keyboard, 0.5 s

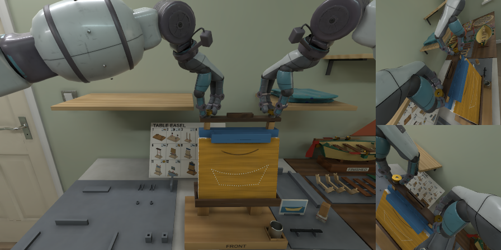R 260 134 516, 1 100 0, -27 1 96, 19, tips 21 38 153, 33 76 154, 9 80 154. L 59 138 515, -1 100 3, -69 1 -72, 19, tips 23 -38 153, 33 -79 155, 9 -76 155. Base. Head 0 20. Camera 1389, 0 34 94, 100 0 0

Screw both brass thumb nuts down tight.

R> d1 w1 i1 e48 x15 L> f1 e47 j1 x15 thumb -1 0 -1
